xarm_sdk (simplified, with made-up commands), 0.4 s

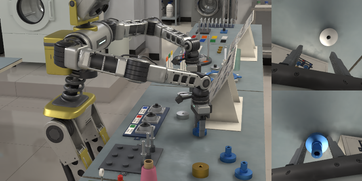R 543 -78 839, 0 0 -100, -41 91 0, 56. L 441 323 887, -1 0 -100, -21 98 0, 76. Base. Camera 768 -1701 1567, -27 91 -32, 96 28 -2
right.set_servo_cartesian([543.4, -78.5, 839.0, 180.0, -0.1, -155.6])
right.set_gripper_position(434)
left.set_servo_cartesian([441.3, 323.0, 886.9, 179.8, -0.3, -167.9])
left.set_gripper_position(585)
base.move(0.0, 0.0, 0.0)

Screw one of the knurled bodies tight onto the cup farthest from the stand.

right.set_servo_cartesian([501.2, -42.4, 876.9, 179.9, 0.0, -147.2])
right.set_gripper_position(373)
left.set_servo_cartesian([441.2, 323.0, 887.0, 179.8, -0.3, -167.9])
